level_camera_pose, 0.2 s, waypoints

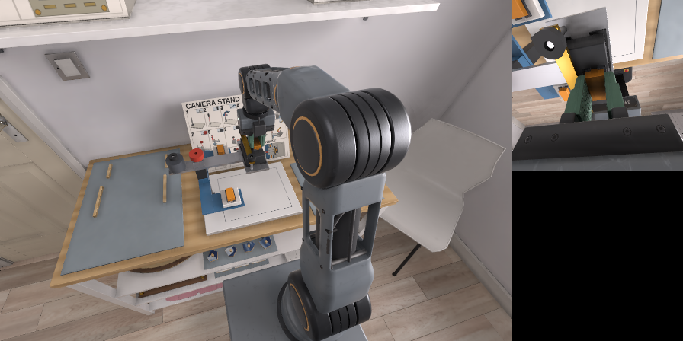R 0 447 495, 0 100 0, 97 0 24, 21. Base. Head -15 50. Camera 737, 0 77 64, 100 0 0
R500612374500600500597500524021 B500500500 E500500

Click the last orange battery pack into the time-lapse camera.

R500612374500600499597500523033
